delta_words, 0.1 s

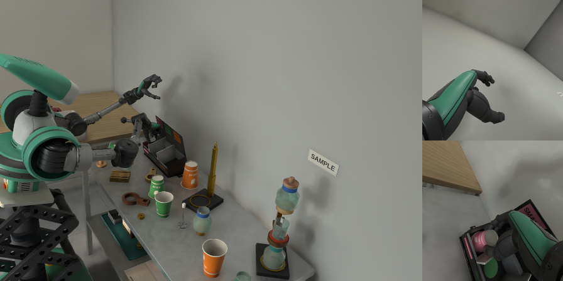R -228 952 1825, 18 97 14, 25 -18 95, 38, tips 15 18 124, 24 71 126, 6 72 125, -10 41 63, -22 39 57. L -206 676 1859, 88 1 -47, -1 100 0, 76, tips 15 -1 124, 24 -92 125, 6 -92 125, -10 -40 66, -21 -39 60. Base. Camera 1795, 4 45 89, 100 -10 0

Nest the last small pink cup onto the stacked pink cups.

R down 1 close 2t500501500i500499500m500498500r500500500l500500500 L right 0 open 1t500501500i500501500m500500500r500500500l500500499 B500500500
